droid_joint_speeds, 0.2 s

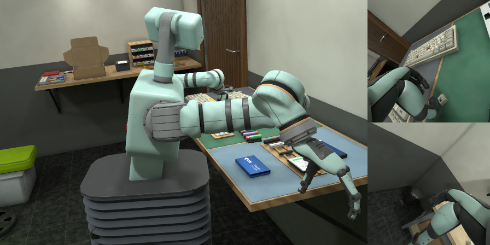R joints 102 24 82 111 -30 -114 -17, 380 -590 1052, 0 0 -100, 60 -80 0, 81, tips 13 -10 103, 18 89 104, 3 90 105. L joints -26 72 35 128 78 -111 121, 332 547 859, 0 0 -100, -39 -92 0, 12, tips 15 -22 91, 14 -57 91, 5 -37 62. Torso joints 170. Base. Camera 151 -1114 1413, -2 94 -35, 100 -2 -9

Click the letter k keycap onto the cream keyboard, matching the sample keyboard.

[0.00, 0.00, 0.00, 0.00, 0.00, 0.00, 0.00, 0.00, 0.000, 0.000, 0.000, 0.000, 0.000, 0.000, 0.000, 0.000, 0.000, 0.01, 0.00, -0.01, 0.00, -0.01, 0.01, 0.00, 0.85, 0.000, 0.000, 0.000, 0.000, 0.000, 0.000, 0.000, 0.000, 0.000, 0.000, 0.000, 0.000, 0.00]
